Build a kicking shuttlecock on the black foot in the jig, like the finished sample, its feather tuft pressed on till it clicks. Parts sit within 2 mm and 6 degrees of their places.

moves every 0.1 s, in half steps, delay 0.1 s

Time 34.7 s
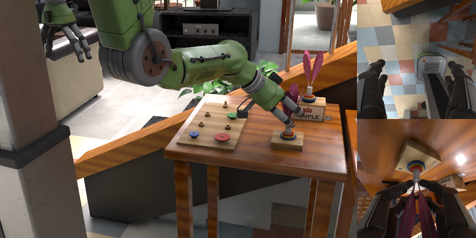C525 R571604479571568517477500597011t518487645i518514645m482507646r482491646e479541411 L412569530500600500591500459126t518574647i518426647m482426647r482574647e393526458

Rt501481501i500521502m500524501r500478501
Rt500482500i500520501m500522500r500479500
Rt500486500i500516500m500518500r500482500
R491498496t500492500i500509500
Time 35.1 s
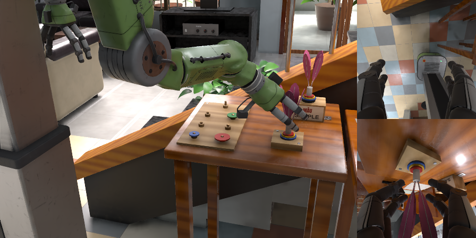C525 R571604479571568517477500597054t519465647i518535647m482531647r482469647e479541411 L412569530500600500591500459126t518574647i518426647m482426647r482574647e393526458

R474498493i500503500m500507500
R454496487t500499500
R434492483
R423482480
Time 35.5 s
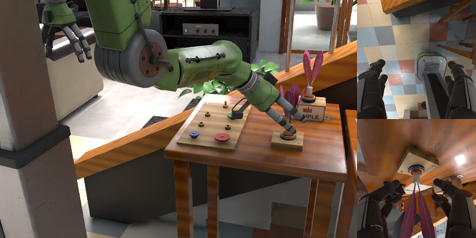C525 R567604478571568517477500597070t518458647i518543647m482542647r482458647e477540408 L412569530500600500591500459126t518574647i518426647m482426647r482574647e393526458

R416464480
R415452478
R418450479
R430456483
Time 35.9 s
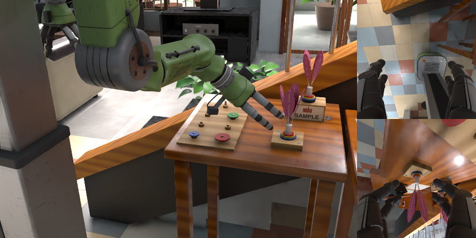C525 R550597474571568517477500597070t518457646i518543647m482543647r482457647e473537395 L412569530500600500591500459126t518574647i518426647m482426647r482574647e393526458

R450468489
R470480493
R486492497
R494496499
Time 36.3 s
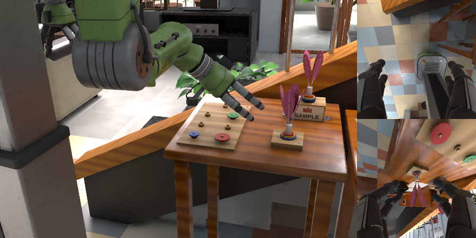C525 R539590471571568517477500597070t518457646i518543647m482543647r482457647e475535387 L412569530500600500591500459126t518574647i518426647m482426647r482574647e393526458

hold
hold
hold
hold
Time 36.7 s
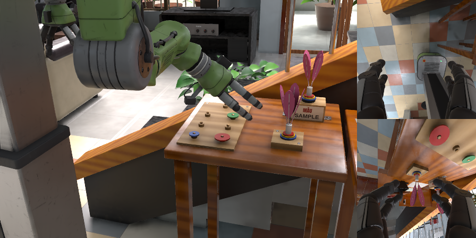C525 R538590471571568517477500597070t518457646i518543647m482543647r482457647e475534387 L412569530500600500591500459126t518574647i518426647m482426647r482574647e393526458

hold
hold
hold
hold
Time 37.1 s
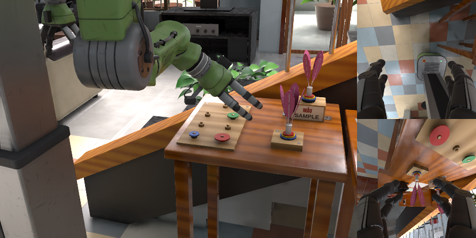C525 R538590471571568517477500597070t518457646i518543647m482543647r482457647e475534387 L412569530500600500591500459126t518574647i518426647m482426647r482574647e393526458

done
